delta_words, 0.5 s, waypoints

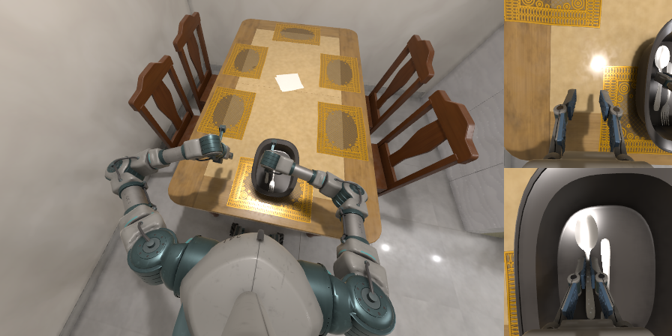R 89 779 400, 8 92 39, 98 0 -19, 6. L -123 681 397, 7 93 37, 98 1 -20, 40. Base. Camera 1577, 0 90 44, 100 0 0

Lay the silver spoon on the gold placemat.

R right 10 up 89 near 8 tipaway 0 close 6 L right 0 B500500500
